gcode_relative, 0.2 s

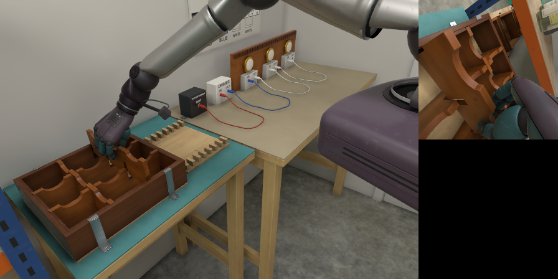R 604 426 106, 40 9 -91, -41 91 -9, 8, tips 15 33 124, 21 57 126, 5 55 126, -12 53 122, -28 52 109. Camera -140 521 549, 76 -41 -51, -50 -86 -6

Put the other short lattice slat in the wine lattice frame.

G91 G1 X-0.4 Y0.1 Z-2.3 A0.6 B-0.8 C0.5 S0.0
